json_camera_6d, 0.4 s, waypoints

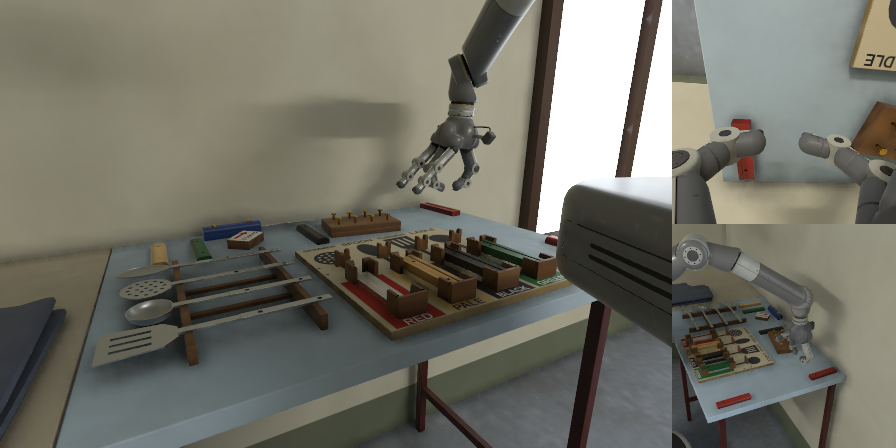R 281 -87 946, -8 95 31, -88 8 -47, 32, tips 0 -30 158, 30 125 157, 0 25 160, -30 125 157. Camera 248, -2 -97 -26
{"arm": {"position": [0.281, -0.087, 0.946], "rotation": [0.467, 0.305, -0.830, -0.881, 0.081, -0.466], "gripper": 0.032, "thumb": [0.000, -0.030, 0.158], "index": [0.030, 0.125, 0.157], "middle": [0.000, 0.025, 0.160], "ring": [-0.030, 0.125, 0.157]}}

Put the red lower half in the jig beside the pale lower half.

{"arm": {"position": [0.296, -0.088, 1.030], "rotation": [0.468, 0.329, -0.820, -0.879, 0.073, -0.471], "gripper": 0.029, "thumb": [0.000, -0.028, 0.158], "index": [0.030, 0.125, 0.156], "middle": [0.000, 0.025, 0.160], "ring": [-0.030, 0.125, 0.156]}}
